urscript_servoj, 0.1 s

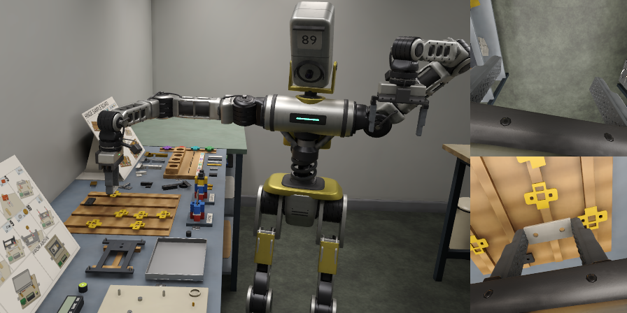R joints 71 88 -71 82 -91 89 -108, 363 -573 104, 1 -1 -100, 98 21 0, 54. L joints -9 136 39 110 -39 92 -139, 326 238 351, 0 0 -100, 0 100 0, 110. Torso joints 428. Base. Camera 1494 40 595, -94 -19 -29, -21 98 4
servoj([1.2393, 1.5431, -1.2439, 1.4342, -1.5903, 1.5580, -1.8878]) # right
rq_move(130) # right
servoj([-0.1657, 2.3792, 0.6737, 1.9235, -0.6887, 1.6029, -2.4173]) # left
rq_move(0) # left
set_torso([0.428])
set_base([0.000, 0.000, 0.0000])

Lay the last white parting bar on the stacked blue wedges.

servoj([1.2390, 1.5985, -1.2172, 1.6691, -1.5638, 1.5890, -1.7138]) # right
rq_move(153) # right
set_base([0.000, 0.000, -0.0001])
